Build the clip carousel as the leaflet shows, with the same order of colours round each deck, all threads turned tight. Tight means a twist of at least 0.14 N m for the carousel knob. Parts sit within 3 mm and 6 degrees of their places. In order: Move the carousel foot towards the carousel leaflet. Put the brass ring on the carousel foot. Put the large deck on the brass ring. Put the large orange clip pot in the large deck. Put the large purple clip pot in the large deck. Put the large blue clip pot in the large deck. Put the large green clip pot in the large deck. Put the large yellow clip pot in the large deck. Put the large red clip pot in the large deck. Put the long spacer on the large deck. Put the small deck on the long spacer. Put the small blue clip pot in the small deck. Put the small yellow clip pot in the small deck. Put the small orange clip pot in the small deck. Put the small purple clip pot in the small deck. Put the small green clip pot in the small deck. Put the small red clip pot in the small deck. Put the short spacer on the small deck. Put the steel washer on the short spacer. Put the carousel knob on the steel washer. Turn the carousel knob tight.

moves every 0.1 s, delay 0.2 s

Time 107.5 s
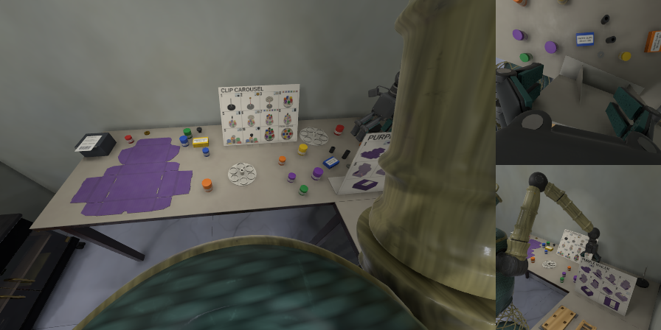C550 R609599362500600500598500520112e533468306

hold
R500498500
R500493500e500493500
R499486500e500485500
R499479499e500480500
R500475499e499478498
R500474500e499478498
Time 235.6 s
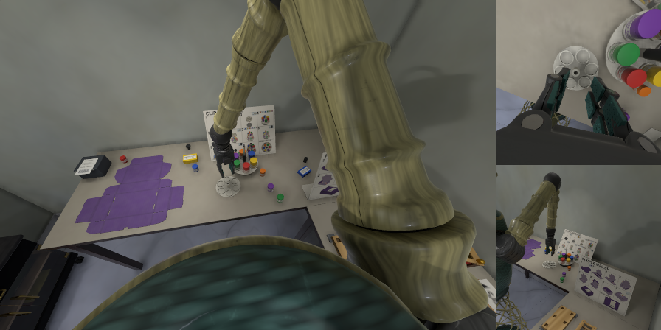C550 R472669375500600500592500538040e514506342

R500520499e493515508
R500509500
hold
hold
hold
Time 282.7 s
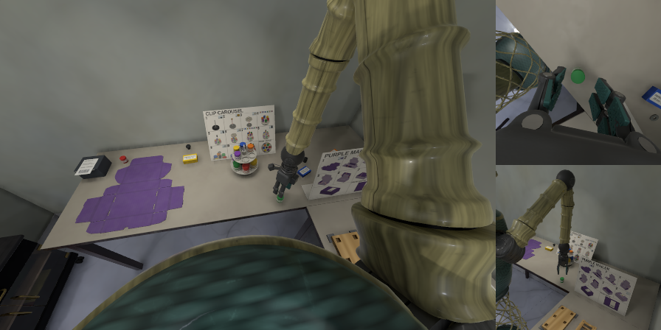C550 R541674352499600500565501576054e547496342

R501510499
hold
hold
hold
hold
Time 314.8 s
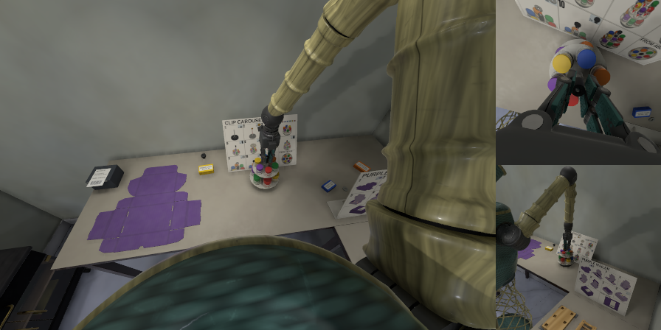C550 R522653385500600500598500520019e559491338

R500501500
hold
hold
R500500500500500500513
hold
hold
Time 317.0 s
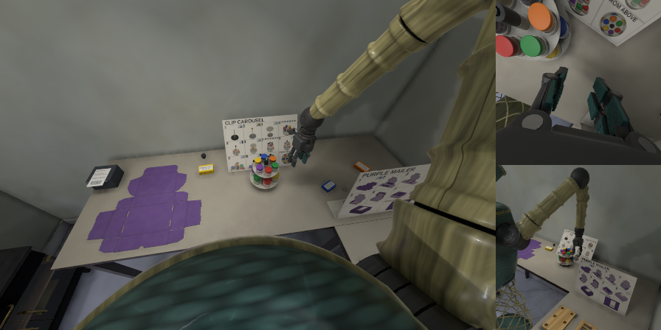C550 R562653381499600500592501538048e592491329

R551517494501493500500
R551516493501493500500e540516489
R551516493500493499500e540517487
R551517494500493499500
R551518494500493499500
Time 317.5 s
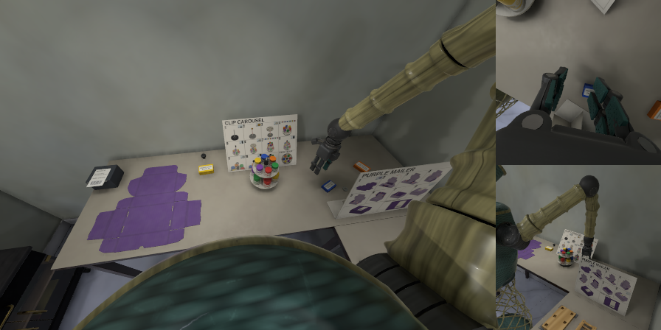C550 R593664377499600500586501552048e618502323

R550517494500493499500
R549517493500493499500e535521483
R546518493500494499500
R542521493500495500500
R535523493501495500500
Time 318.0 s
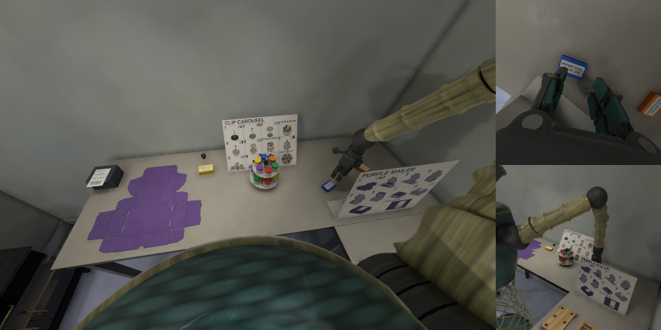C550 R618673374499600499579501562048e635511315

R528524492501496499500
R515522494e507516504
R504518496
R499510498
R499502500
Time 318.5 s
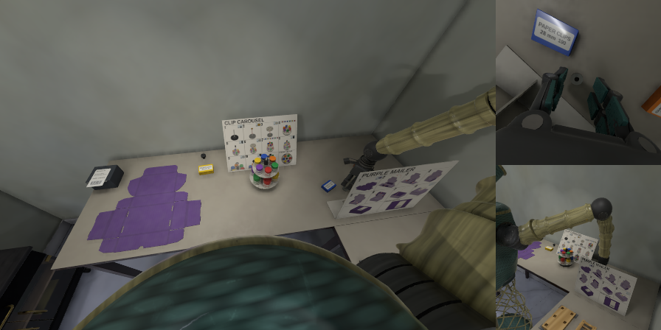C550 R633687370499600500574501567048e646524312

hold
hold
hold
hold
hold
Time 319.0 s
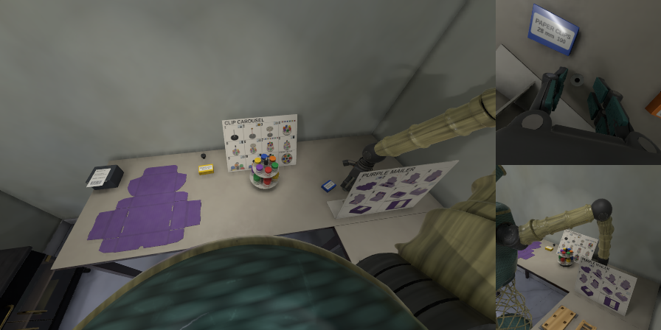C550 R633687370500600500574500567048e646524313

R499498500
R498498500
hold
hold
hold
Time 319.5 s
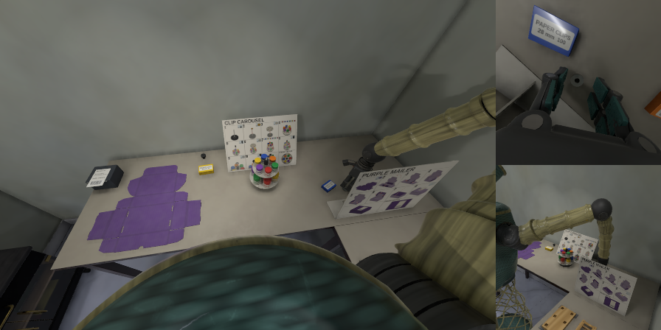C550 R633687370500600500574500567048e646524313

R500505499
R499511498
R499515498
R499515499
R500512499
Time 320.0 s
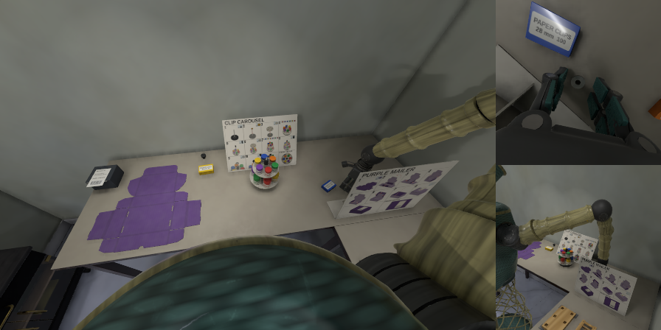C550 R633691370500600500574500567048e645527316

R499507499
R499503499
hold
hold
R499499500500500500472
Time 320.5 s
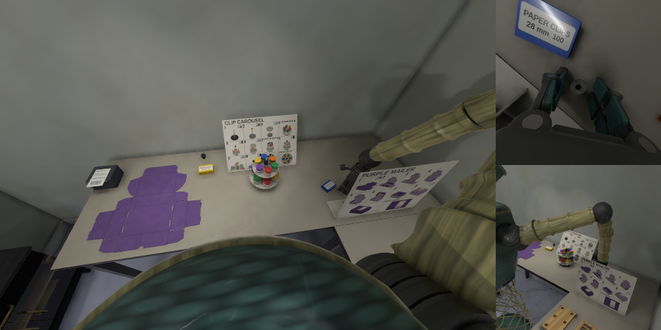C550 R633695369500600500574500567048e645529318

hold
hold
hold
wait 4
R499490500
R497479501e503487488
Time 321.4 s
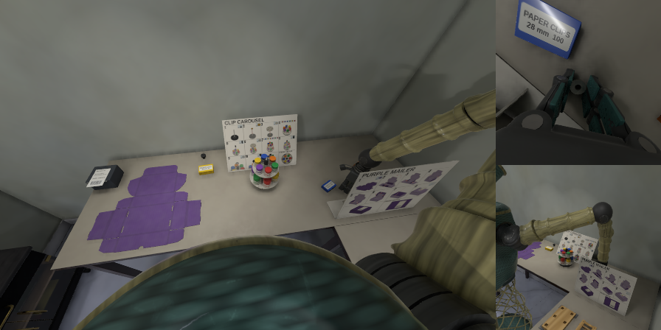C550 R633695369500600500574500567026e645529318

R487471505500501500500
R475470508500503500500
R463471510499505500500
R455473510499506500500
R451475509500506500500e467477515
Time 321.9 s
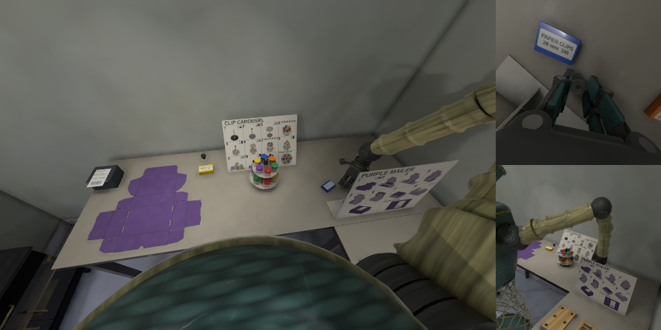C550 R625683372500600501576500564026e638518317

R450478507500506500500e467479515
R451480507500507500500e467481514
R451480509500507501500e466481513
R450480509500507501500e466482511
R450479508499507500500e466484510
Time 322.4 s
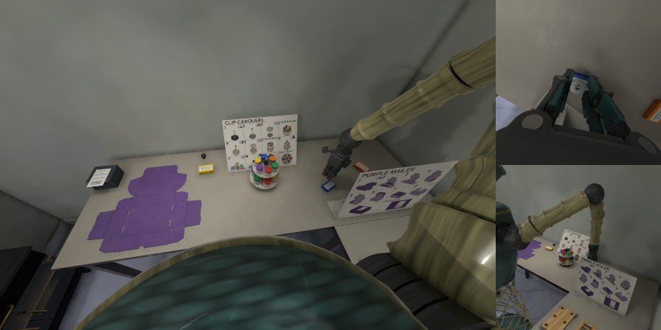C550 R602672377501600500583499555026e623508325

R450479507500506500500e466484508
R451480508500506501500e467485506
R451480508500507501500e467486506
R451480508500507500500e468487505
R451480508500506500500e468488504
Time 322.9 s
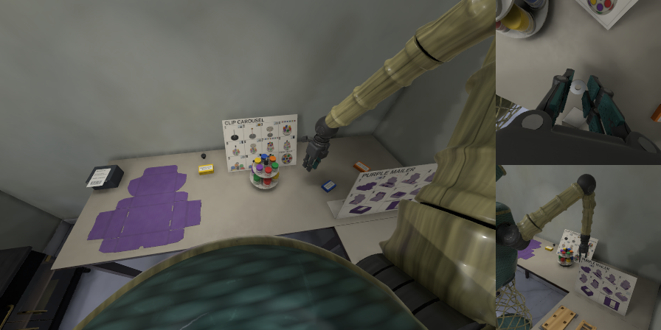C550 R572659382500600500590500543026e598496331

R450480508500506501500
R451480508500507501500
R451480508500507500500
R451481508500507500500
R453482508500506501500e473494501
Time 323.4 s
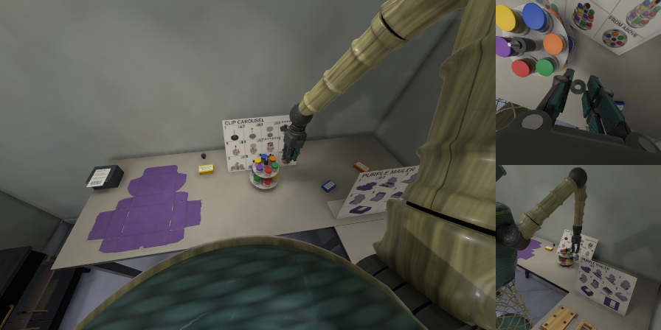C550 R545649386500600500595500531026e578489332

R458488507500505501500e477498503
R465494506500505501500e478501505
R478505504e484505507
R492511502500501500500e492508508
R499509500e497505505
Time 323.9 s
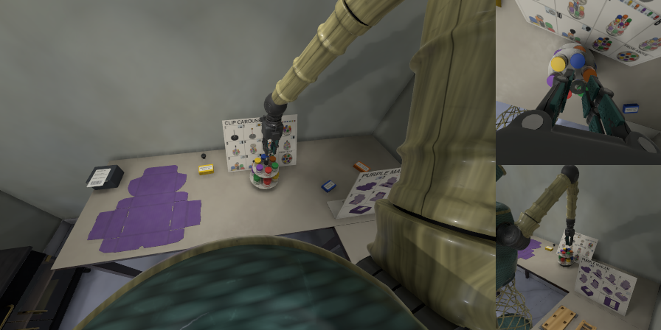C550 R523642390500600500598500521026e566488333

Re499501501
hold
R500500499
hold
hold
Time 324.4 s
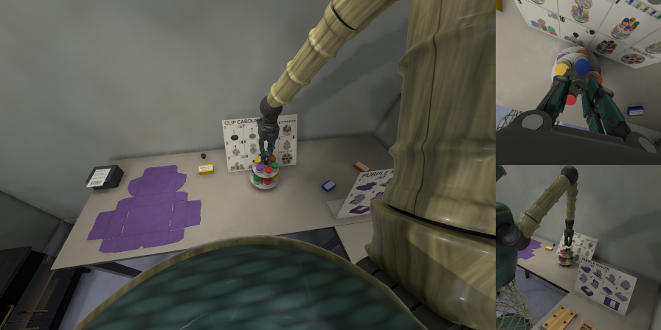C550 R521645390500600500598500520026e563489335

hold
hold
hold
hold
hold
R500500500
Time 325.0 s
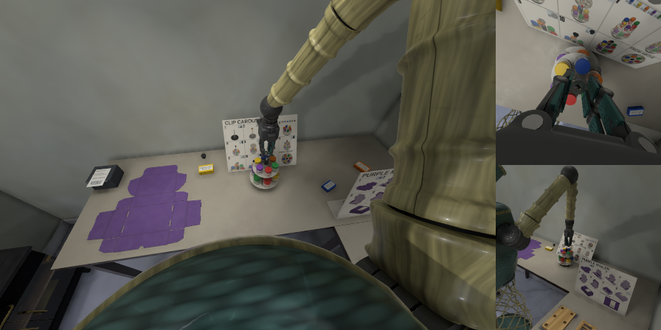C550 R521645390500600500598500520026e564489335

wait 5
R501501493
R502503487
R502505488
R501506493
R500508497
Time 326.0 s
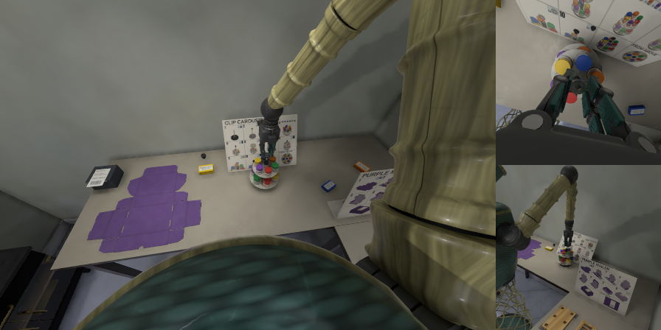C550 R522647387500600500598500520026e562489335

R500509500
R500508500
R499507500
hold
R500501500
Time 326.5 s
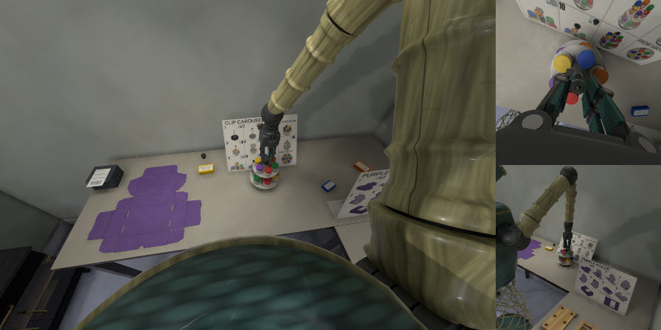C550 R522651386500600500598500520026e561490336

hold
hold
R499500500500500500512
hold
hold
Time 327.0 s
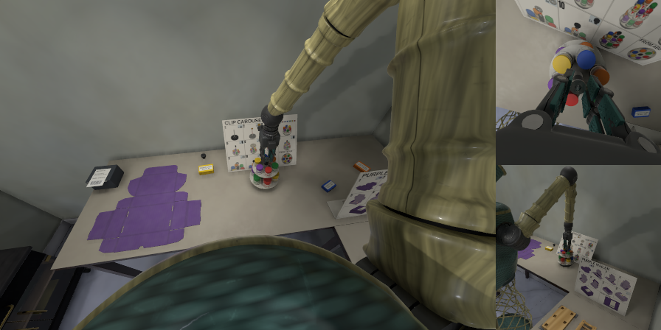C550 R522652386500600500598500520026e560491337

hold
R500499499
hold
hold
hold
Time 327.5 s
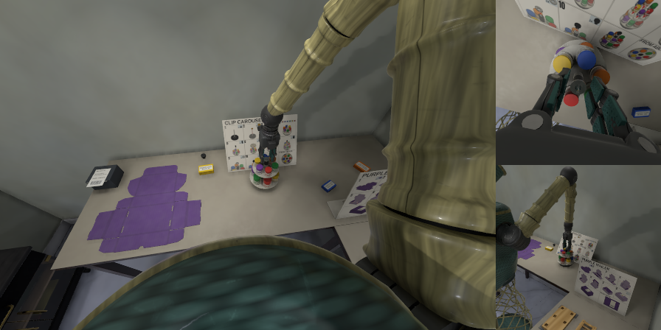C550 R522652386500600500598500520038e560491337

R500491500
R498481501500499500513
R487478505500495500500
R474482510500490500500
R464487515500485500500
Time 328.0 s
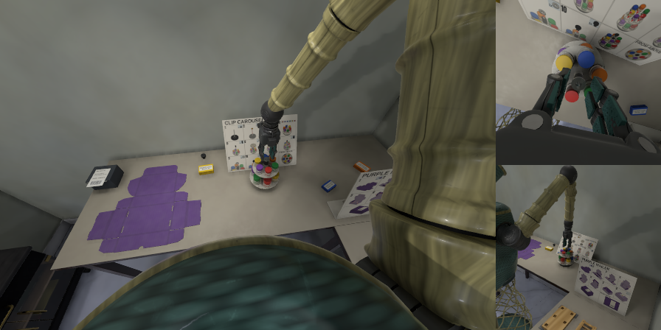C550 R520645387500600500597500524050e562488335

R459492517500483500500e493511512
R457494517500482500500
R457495517500482500500
R457496516500482501500
R456496517500482501500
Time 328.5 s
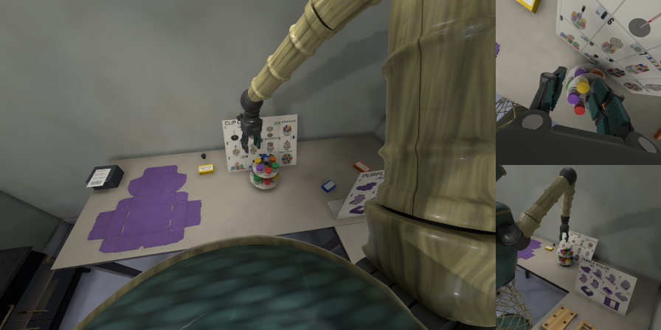C550 R498641396501600500585500553051e556494340

R457496517500482501500
R457496517501482501500e485519514
R457496517501482500500e484520514
R458497517500482500500
R458500517500482501500
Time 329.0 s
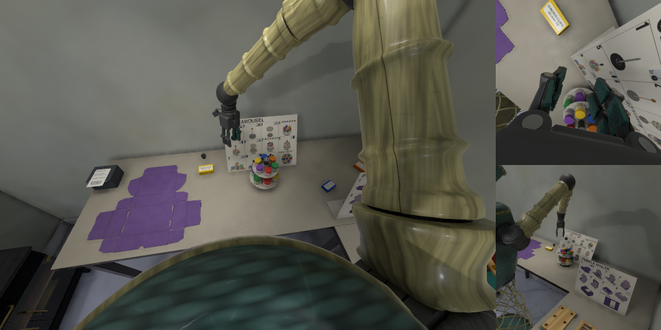C550 R477638404500600500565500576051e549502346

R459502516501482501500
R460505516501482501500
R461509515500483501500
R464516515500483500500
R466523514501482500500
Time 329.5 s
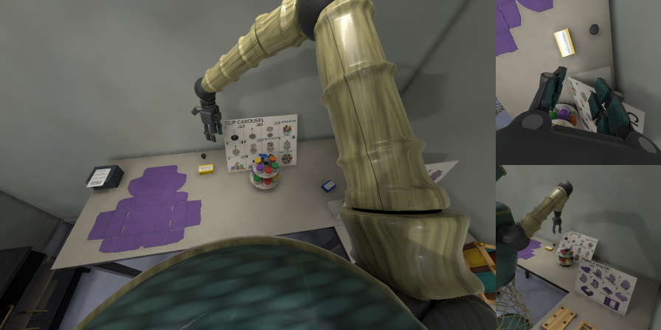C550 R452640414500600499532501595051e534518356

R468530513501483501500e477539513
R471535513501484501500e479542512
R475537513501486501500e478541510
R479538513501488500500e479541508
R483538512501491500500
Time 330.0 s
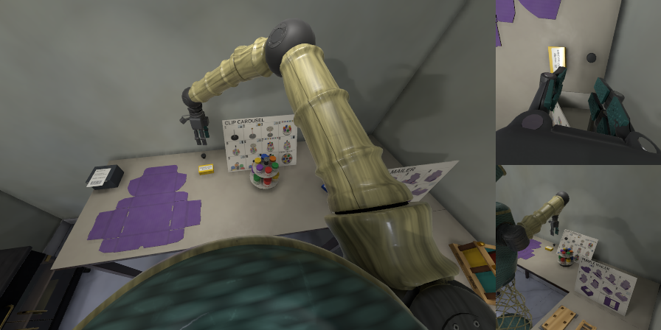C550 R436654421500600499503501600051e523535361

R487537511501493501500
R491535511501496501500
R495533510501498500500
R497527506
R499519503
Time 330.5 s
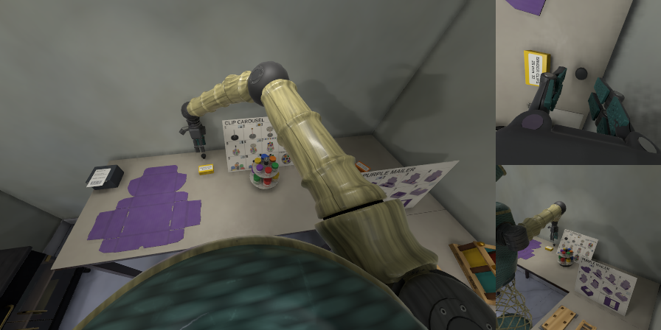C550 R428676428500600499489501599051e511560364

R501509501
R501502500
hold
hold
hold
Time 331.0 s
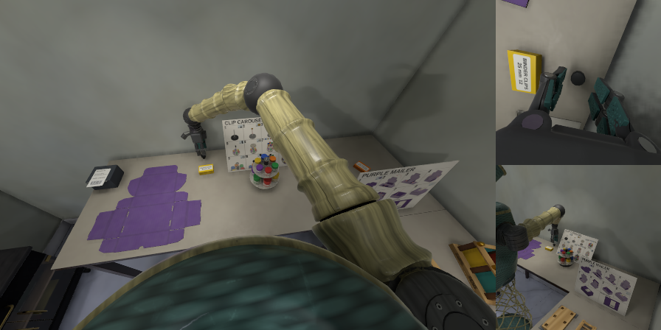C550 R428681429500600500489500599051e510564364

R499508500
R499516499
R499522499
R499522499
R500517499e501515501
R501511500e501510501
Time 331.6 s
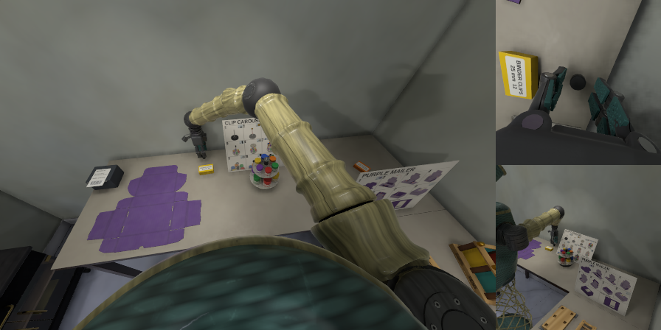C550 R428687429500600500489500599051e509568364

R501506500
R499501500
hold
R500499500500500500460
R500500500500500500460
